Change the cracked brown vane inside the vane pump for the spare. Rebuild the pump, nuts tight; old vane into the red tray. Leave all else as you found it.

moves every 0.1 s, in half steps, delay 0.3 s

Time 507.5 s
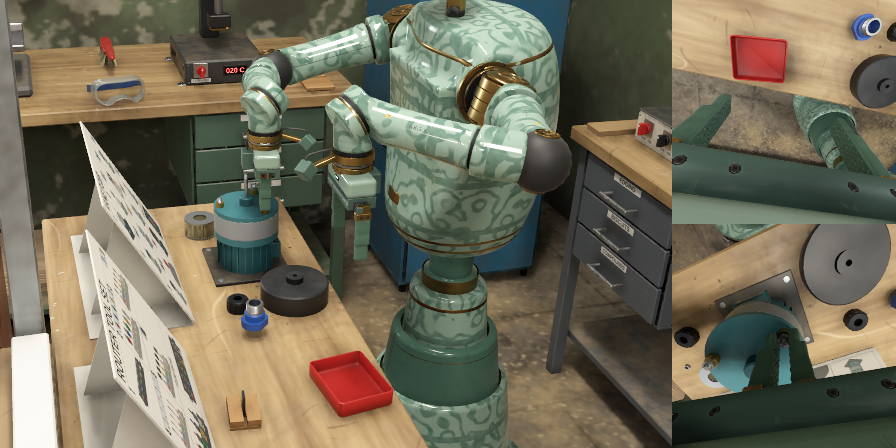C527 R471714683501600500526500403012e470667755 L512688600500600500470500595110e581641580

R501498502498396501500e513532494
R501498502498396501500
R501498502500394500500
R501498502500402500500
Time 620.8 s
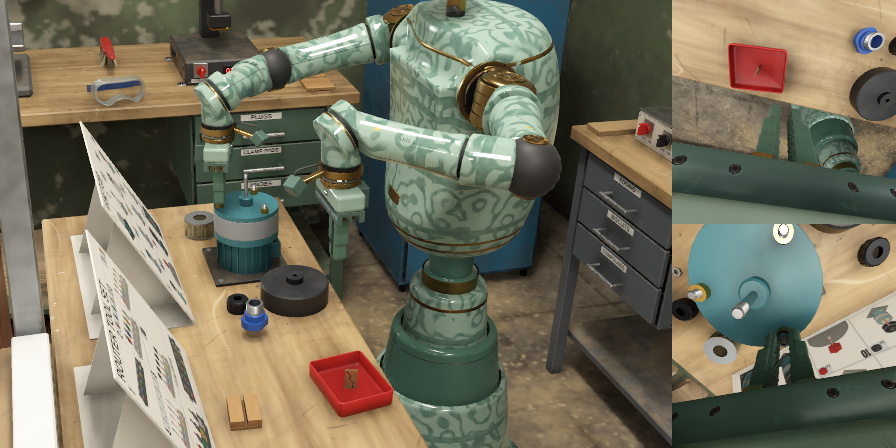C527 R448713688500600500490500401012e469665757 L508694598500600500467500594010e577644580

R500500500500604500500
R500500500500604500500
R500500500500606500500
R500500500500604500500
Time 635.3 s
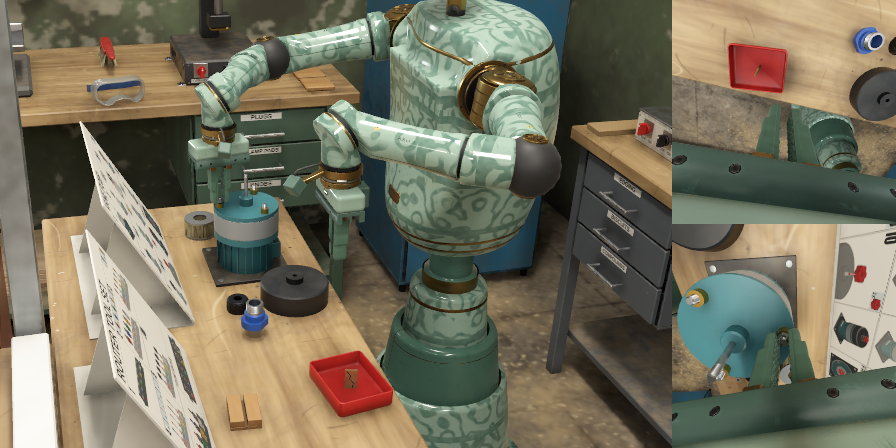C527 R448713688500600500406500465012e468660757 L508694598500600500467500594010e577644580

R500500500500606500500
R500500500500604500500
R500500500500604500500
R500500500500604500500
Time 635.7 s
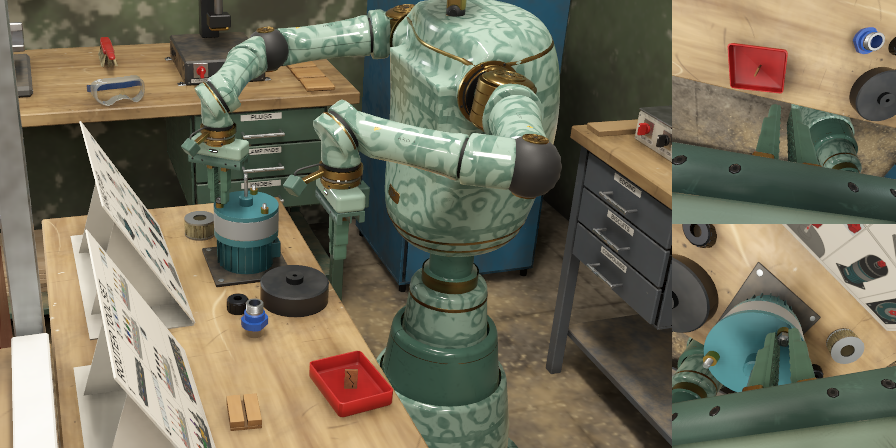C527 R448713688500600500410500543012e468655757 L508694598500600500467500594010e577644580

R500500500500606500500
R500500500502606499500
R500500500502606501500
R500500500501604502500
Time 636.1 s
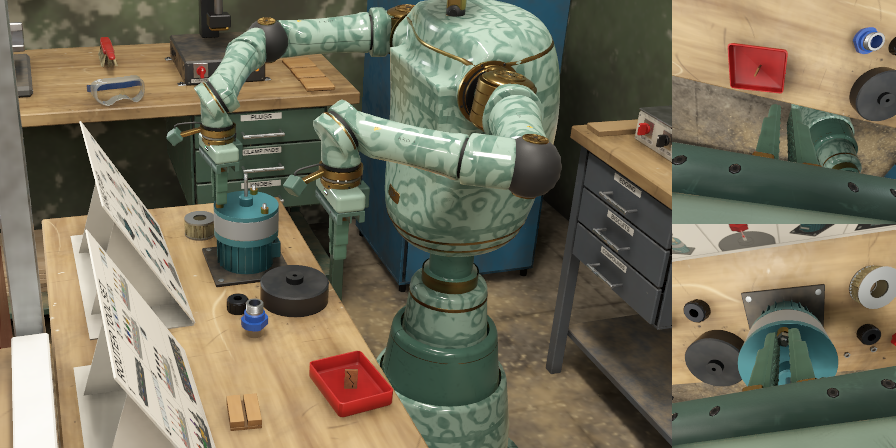C527 R448713688501600500468500595012e467650757 L508694598500600500467500594010e577644580

R500500500501596502500
R500500500500558500500
R500500500500520500500
hold
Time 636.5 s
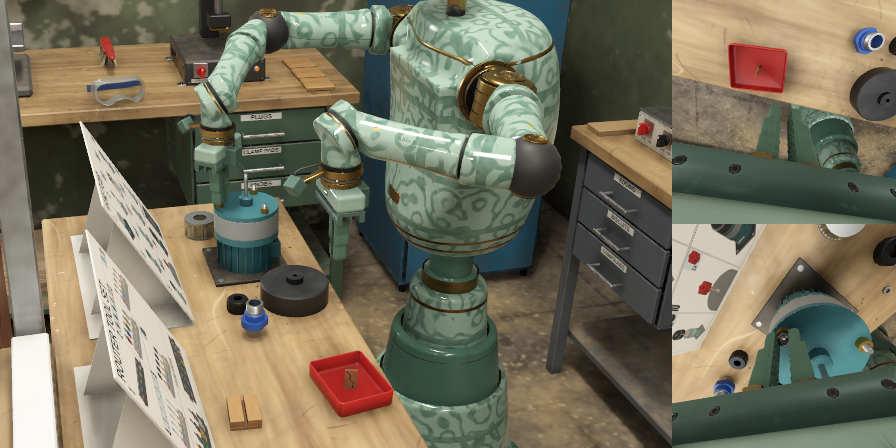C527 R448713688501600500546499589012e468644756 L508694598500600500467500594010e577644580

hold
R500500500500500500511
hold
hold
hold
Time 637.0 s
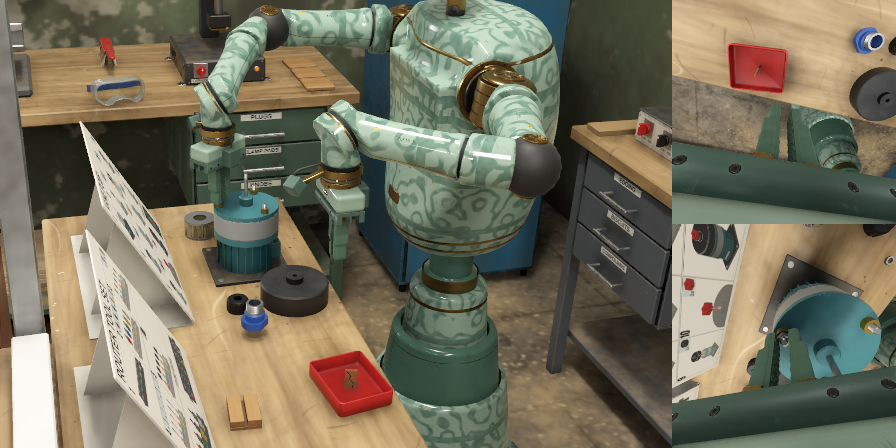C527 R448713688501600500561499579012e468642755 L508694598500600500467500594010e577644580

R501500502500492500500
R501500502500456500500
R500498500500416500500
R502498499500398500500
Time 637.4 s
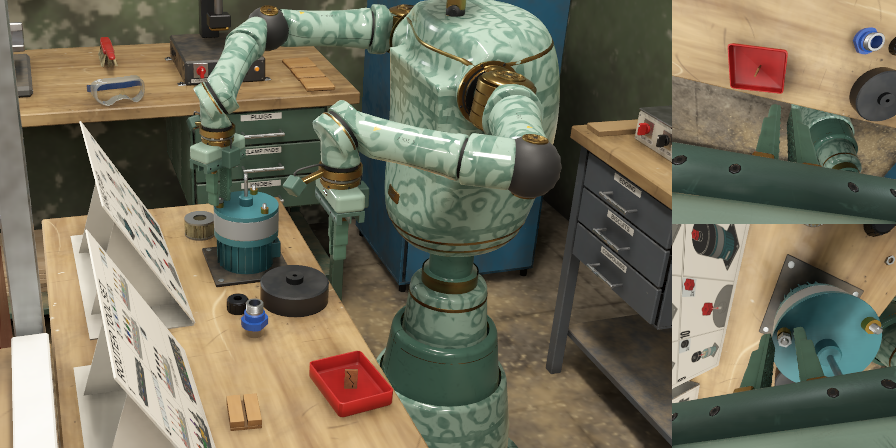C527 R448713688501600500561499579023e468643755 L508694598500600500467500594010e577644580

R502500499500396500500
R502500499499396498500
R500498500499396498500
R501500502498394501500
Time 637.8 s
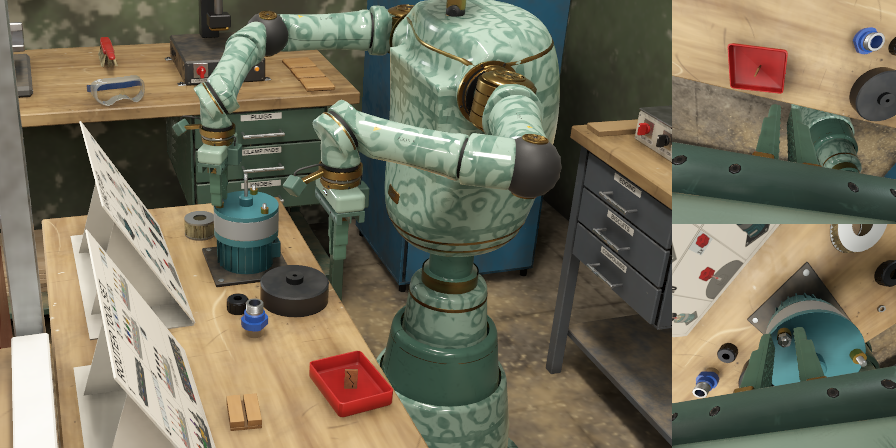C527 R448713688500600501511499599023e468646756 L508694598500600500467500594010e577644580

R501500502498396501500
R501500502500398500500
R500500500500394500500
R500500500500394500500
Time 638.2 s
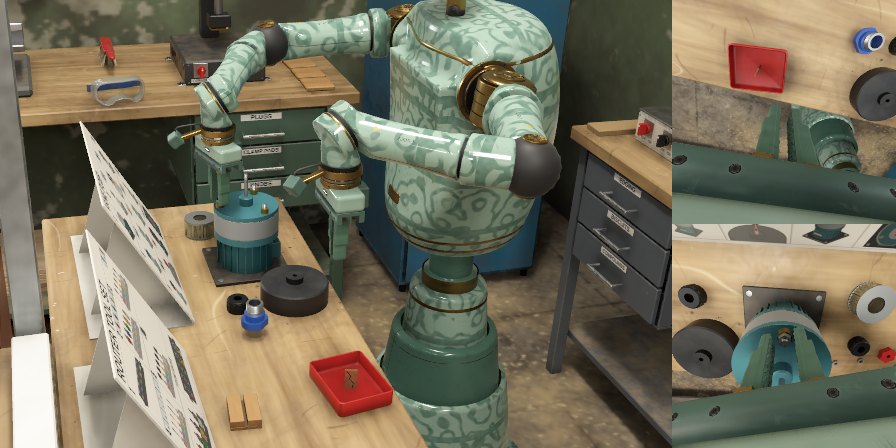C527 R448713688500600500436500577023e468652757 L508694598500600500467500594010e577644580

R500498500500396500500
R502500501500396500500
R502500501500396500500
R500500500500394500500
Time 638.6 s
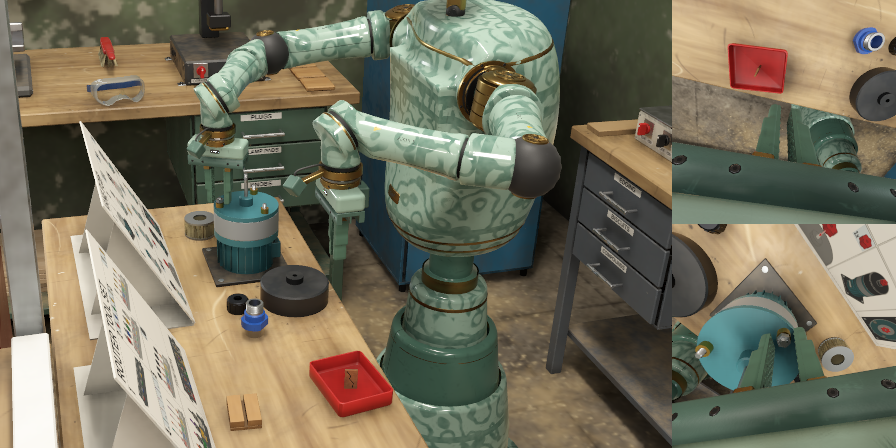C527 R448714688500600500400500508023e468657757 L508694598500600500467500594010e577644580

R500498500498394501500
R500500500498396501500
R501500502500396500500
R502498499500396500500
